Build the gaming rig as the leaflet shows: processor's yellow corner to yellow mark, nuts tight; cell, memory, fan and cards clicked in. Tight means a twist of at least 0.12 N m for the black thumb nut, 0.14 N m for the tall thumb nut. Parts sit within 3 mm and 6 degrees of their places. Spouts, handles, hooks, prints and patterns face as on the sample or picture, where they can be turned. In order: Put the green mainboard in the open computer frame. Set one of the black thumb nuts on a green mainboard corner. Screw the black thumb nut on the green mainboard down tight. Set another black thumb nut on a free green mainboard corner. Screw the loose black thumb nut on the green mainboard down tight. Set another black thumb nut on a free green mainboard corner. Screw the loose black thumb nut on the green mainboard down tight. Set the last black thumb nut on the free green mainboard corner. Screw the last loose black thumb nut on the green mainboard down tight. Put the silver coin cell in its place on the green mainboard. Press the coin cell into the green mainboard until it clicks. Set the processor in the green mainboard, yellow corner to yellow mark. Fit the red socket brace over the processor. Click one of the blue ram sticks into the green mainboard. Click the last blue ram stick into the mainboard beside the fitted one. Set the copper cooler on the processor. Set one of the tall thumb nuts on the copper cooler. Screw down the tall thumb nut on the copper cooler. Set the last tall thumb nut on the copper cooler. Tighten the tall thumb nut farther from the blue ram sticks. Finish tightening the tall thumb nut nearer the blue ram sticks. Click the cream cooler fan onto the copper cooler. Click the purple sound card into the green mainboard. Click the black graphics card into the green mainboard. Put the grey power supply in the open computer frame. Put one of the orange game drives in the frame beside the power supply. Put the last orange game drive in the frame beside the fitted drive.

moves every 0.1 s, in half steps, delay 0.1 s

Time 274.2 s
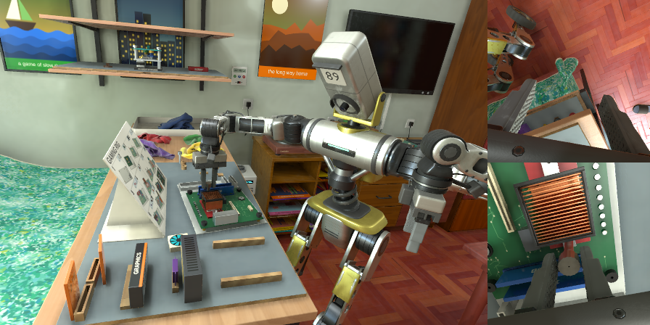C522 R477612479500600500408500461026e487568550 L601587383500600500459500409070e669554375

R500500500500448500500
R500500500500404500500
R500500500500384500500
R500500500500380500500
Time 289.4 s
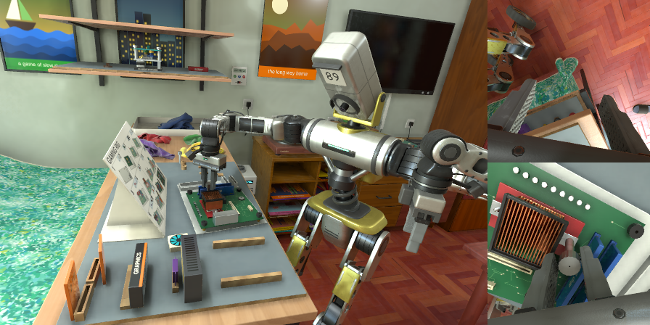C522 R477612479500600500412500547026e487567550 L601587383500600500459500409070e669554375

hold
R502500499500500500500
hold
R500500500500508500500
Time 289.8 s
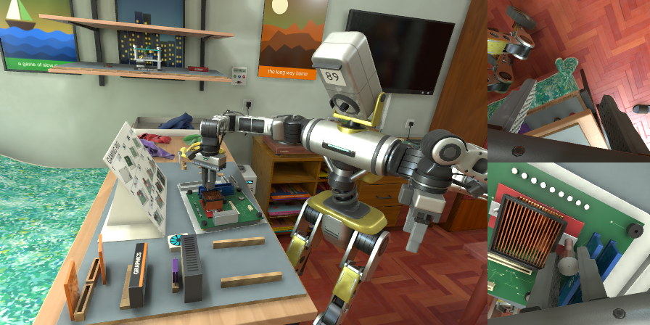C522 R477612479500600500412500548020e487567550 L601587383500600500459500409070e669554375

R500500500500550500500
R500500500500594500500
R502500499500616500500
R502500499500620500500
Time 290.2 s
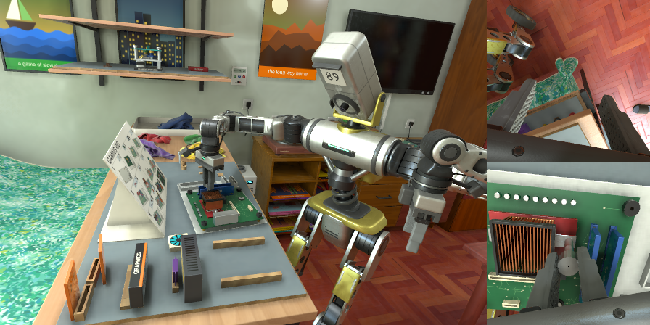C522 R477612479500600500452500588020e487568550 L601587383500600500459500409070e669554375

R502500499500622500500
R502500499500622500500e499494498
R502500499500622500500
R502500499500622500500
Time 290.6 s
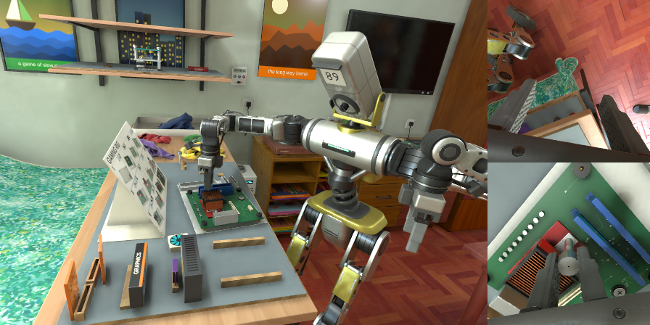C522 R477612479500600500539500592020e487567550 L601586383500600500459500409070e669554375

R502500499500622500500
R502500499500622500500
R502500499500620500500
R502500499500620500500
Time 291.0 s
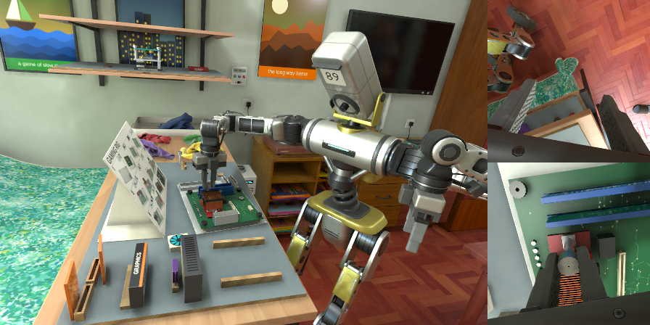C522 R477612479500600500596500527020e487568550 L601587383500600500459500409070e669554375

R502500499499622498500
R502500499499622498500e499492498
R502500499500622500500
R502500499500622500500
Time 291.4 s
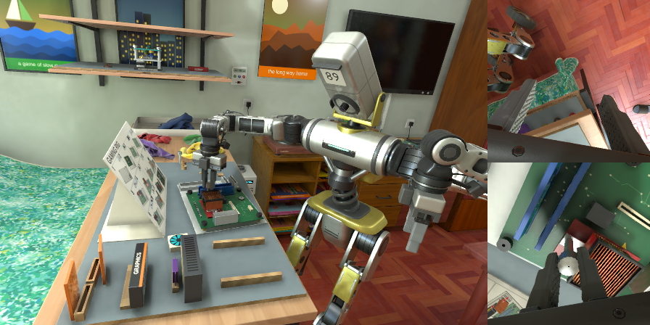C522 R477612479500600500581500442020e487567550 L601587383500600500459500409070e669554375

R500500500500622500500
R500500500500622500500
R500500500500622500500
R500500500500622500500
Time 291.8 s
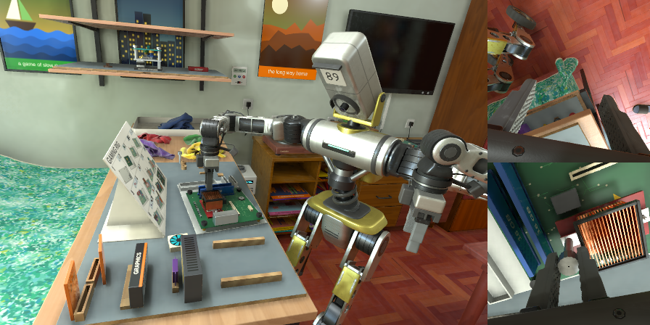C522 R477612479500600500505500400020e487568550 L601587383500600500459500409070e669554375

R500500500500622500500
R500500500500622500500
R500500500500622500500
R500500500500614500500e499492498
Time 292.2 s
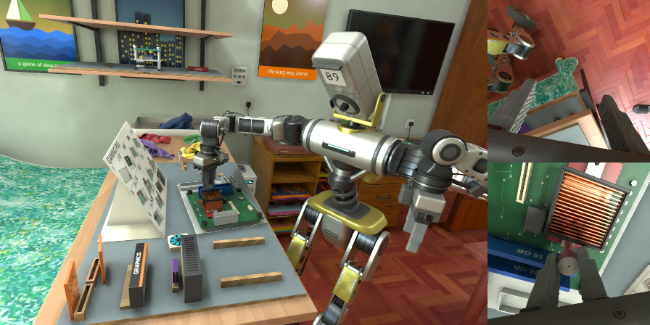C522 R477612479500600500425500434020e487569550 L601587383500600500459500409070e669554375

R500500500500572500500
hold
R500500500500504500500
hold
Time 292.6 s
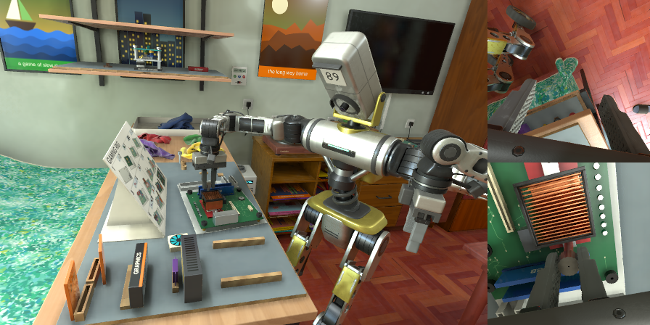C522 R477612479500600500408500461020e487567550 L601587383500600500459500409070e669554375

R500500500500500500512
hold
hold
hold
R500496500
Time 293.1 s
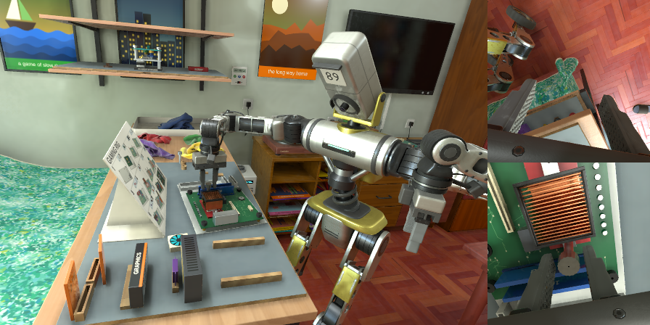C522 R477612479500600500408500461032e487567550 L601587383500600500459500409070e669554375

R498470505500494500500
R492446517500486500500
R474450554500468500500
R458472590500446500505
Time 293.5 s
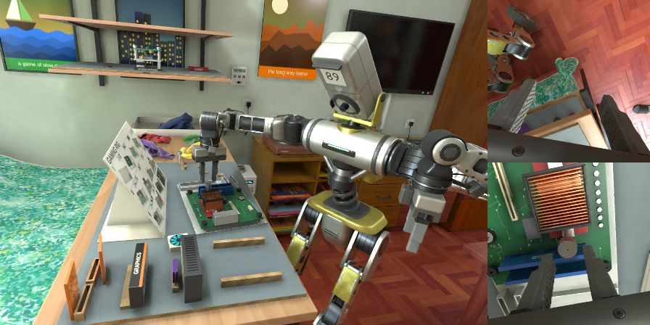C522 R474604484500600500414500450032e488565553 L601587383500600500459500409070e669554375

R448490608500432500500
R448500608500426500500
R451504604500420500500
R452504601500416500500
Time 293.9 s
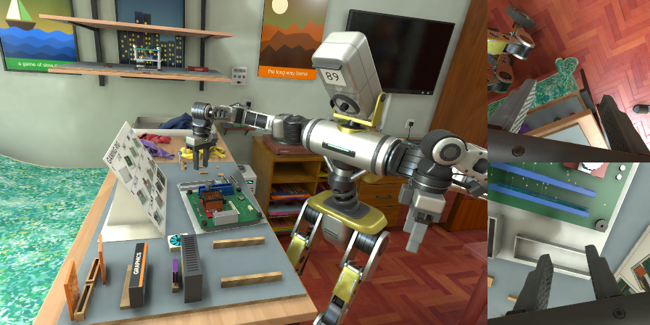C522 R463603507500600500451500413037e499561569 L601587383500600500459500409070e669554375

R452504601500414500500
R453504599501412502500
R454502596501412502500
R454502596500412500500
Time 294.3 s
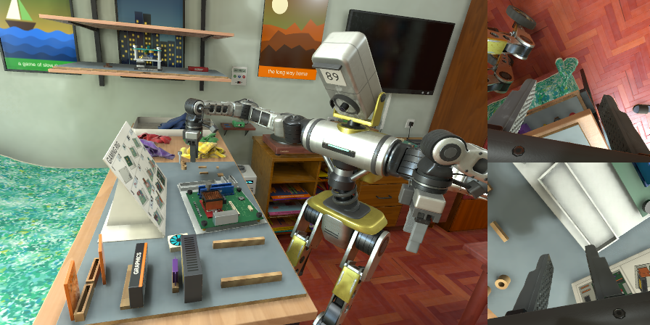C522 R453604529500600500512500401037e507558576 L601587383500600500459500409070e669554375

R454504596500412500500
R455504598501412502500
R453504599501412502500e504504505
R452504601501414502500e492512497
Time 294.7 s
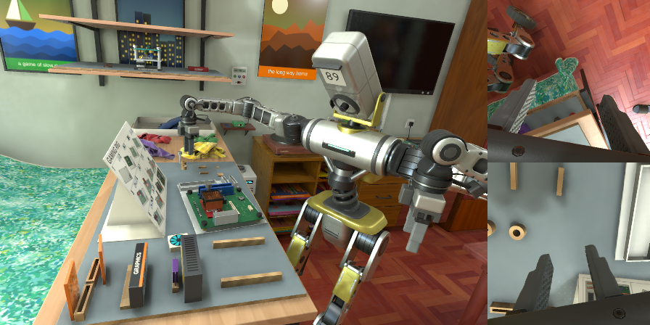C522 R444604550500600500569500428037e509557578 L601587383500600500459500409070e669554375

R448504603500416500500e485508487
R449504605500422500500e476506480
R451508600501430502500e467510471
R455512589501442502500
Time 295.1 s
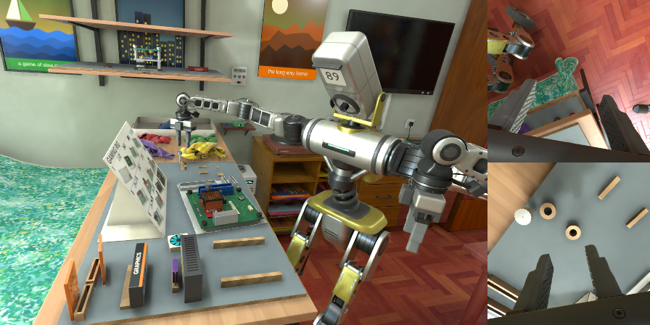C522 R433605572500600499597500476037e504559574 L601587383500600500459500409070e669554375

R468526565503458501500
R480534538503472501500
R490524518503486501500
hold
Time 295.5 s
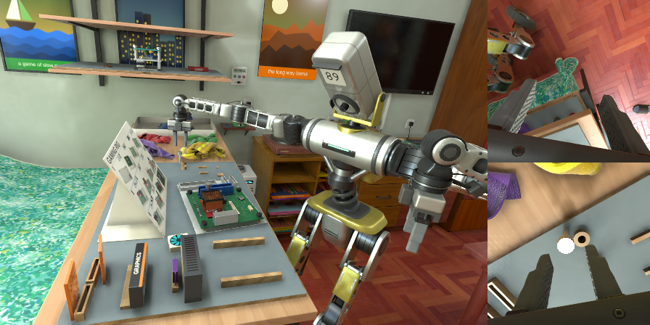C522 R428611582500600500600500498037e499561569 L601587383500600500459500409070e669554375

hold
R500500500500500500500
hold
R499500498
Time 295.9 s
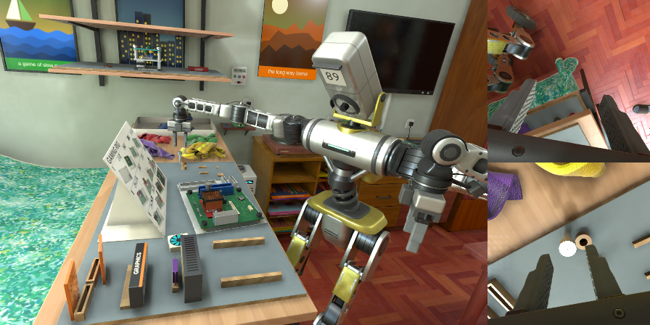C522 R428611582500600500600500498037e499561569 L601587383500600500459500409070e669554375

hold
hold
R497524499
R497546499
R499550498
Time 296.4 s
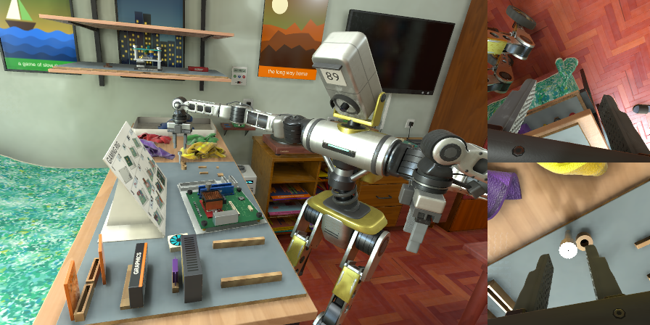C522 R428616582500600500600500498037e499562569 L601587383500600500459500409070e669554375

R500538500
R500520500
hold
hold
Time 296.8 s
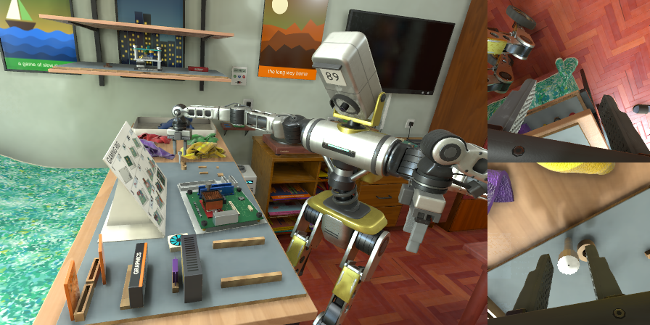C522 R428621582500600500600500498037e499563569 L601587383500600500459500409070e669554375

R500500500500500500463
hold
hold
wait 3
R500470496500496500500
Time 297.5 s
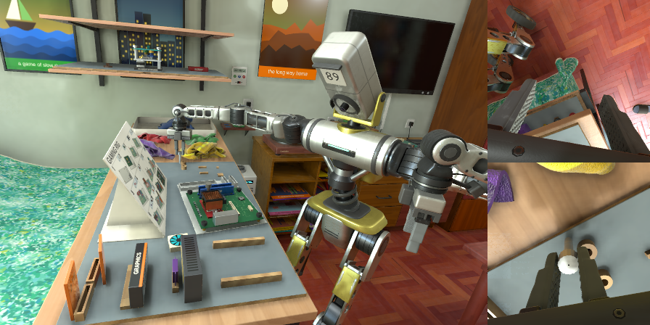C522 R428621582500600500600500498020e499563568 L601587383500600500459500409070e669554375

R505442487500490500500
R517434455500476500500
R529442420500464500500
R536460397500452500500
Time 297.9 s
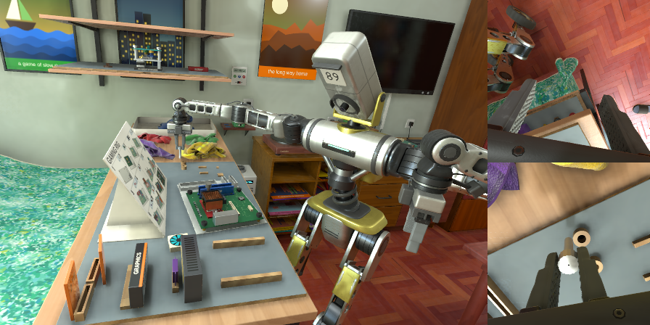C522 R430610575500600500599500511020e503559573 L601587383500600500459500409070e669554375

R541476389497446499500
R543486383497440499500
R545488382499438498500
R543490383499434498500
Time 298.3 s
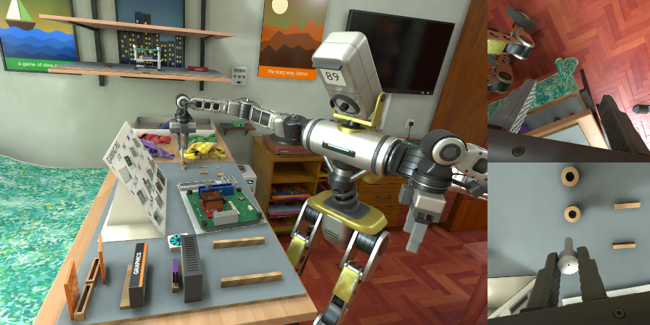C522 R439605551499600500587501549020e506557576 L601587383500600500459500409070e669554375

R541490384499432498500
R541490384499430498500
R542490386499428498500
R541492389499428498500
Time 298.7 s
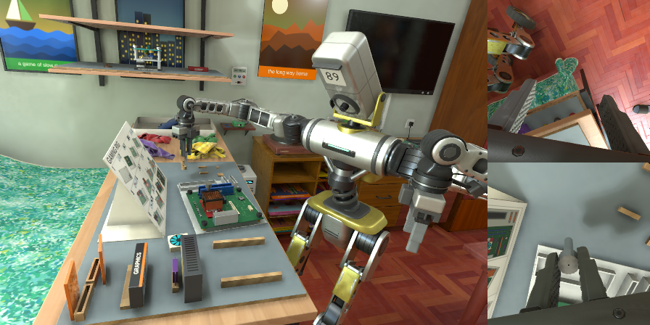C522 R448602527500600500552500586020e501560571 L601587383500600500459500409070e669554375

R542490390500428500500
R542490390498428501500e460514450
R542490390498428501500e456512443
R542492390499428498500e456512432
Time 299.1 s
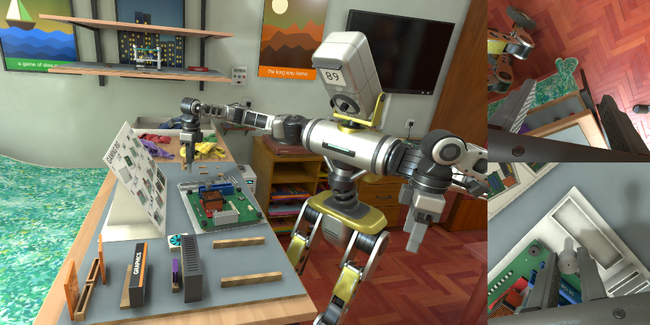C522 R457600503499600500500500600020e493563561 L601586383500600499459499409070e669554375

R542490390500428500500
R544490390500430500500
R546492389500432500500
R546492389499434498500e470492410
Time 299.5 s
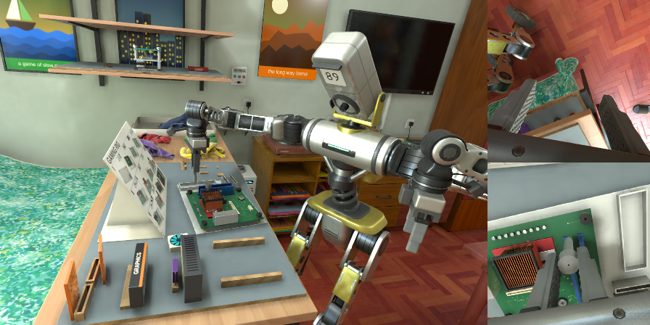C522 R466598479500600500449500586020e484566543 L601586383500600500459500409070e669554375

R547492388499436498500e476472410
R552492388500440500500e482472405
R558498396498444501500e491474409 Le503498501
R556518450498452501500e497492460
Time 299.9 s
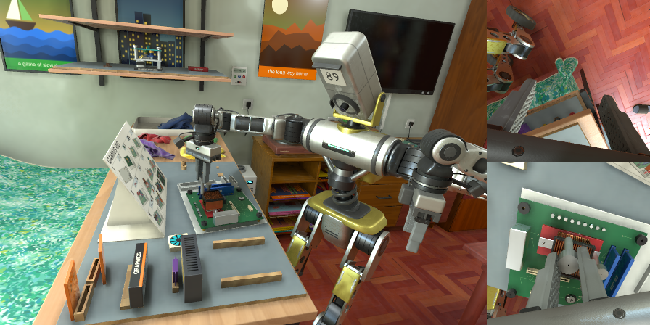C522 R477597455500600500416500554020e480560522 L601586383500600500459500409070e669554375

R550538512498460501500e500510520
R533550538499472498500
R517548527499482498500
R507532510500490500500
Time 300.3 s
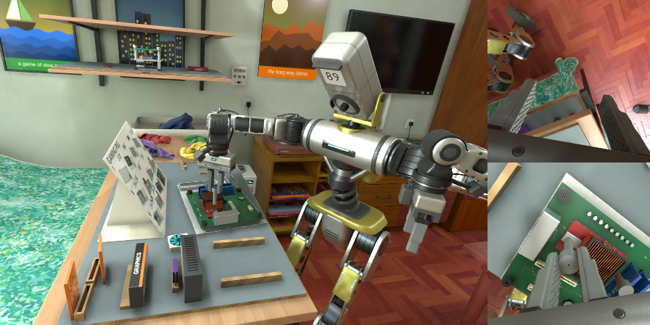C522 R486605456500600499404500529020e480563527 L601586383500600499459499409070e669554375

hold
hold
hold
R498502501
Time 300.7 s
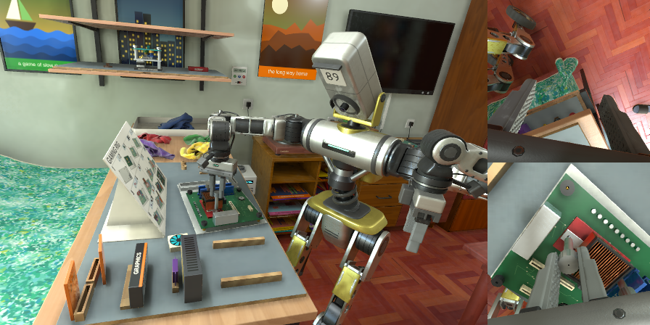C522 R486607456500600499404500526020e481564528 L601587383500600500459500409070e669554375

R498504501502502499500
R498506501
R500508500
R500510500
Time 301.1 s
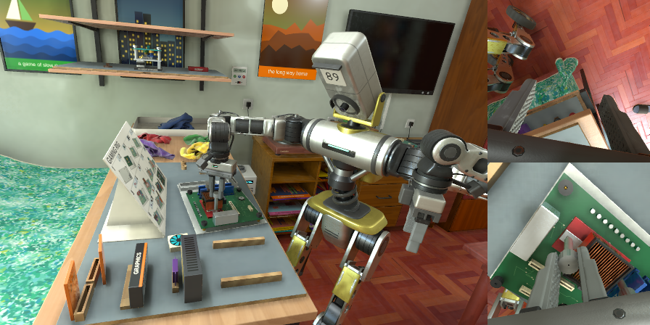C522 R486609457500600500404500527020e481564528 L601587383500600500459500409070e669554375

R501510502
R500510500
R500510500
R500508500
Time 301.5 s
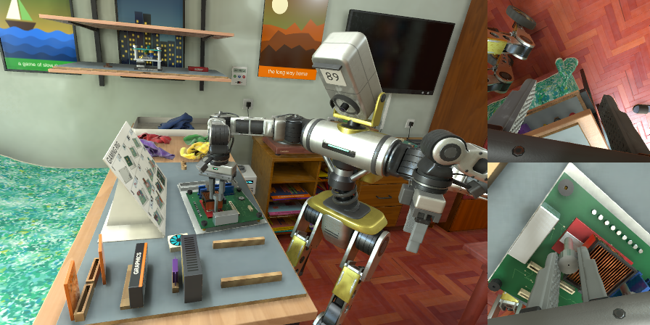C522 R486611457500600500404500527020e481565528 L601587383500600500459500409070e669554375

R498504501500500500500
hold
hold
R498504501500550500500
R498504501500600500500
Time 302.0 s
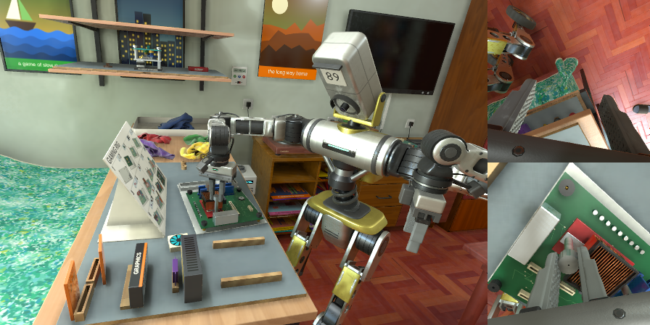C522 R486611457500600500408500540020e481566528 L601587383500600500459500409070e669554375

R498504501500620500500
R498504501500622500500
R498504501500622500500e500494500
R498504501500624500500
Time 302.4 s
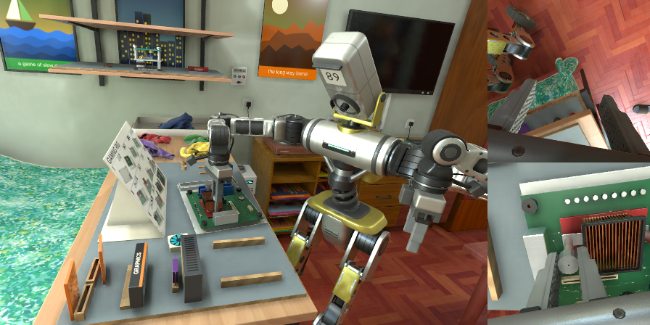C522 R486611456500600500472500596020e481566528 L601587383500600500459500409070e669554375

R498504501500624500500
R498504501500624500500
R498504501500622500500
R498504501500622500500
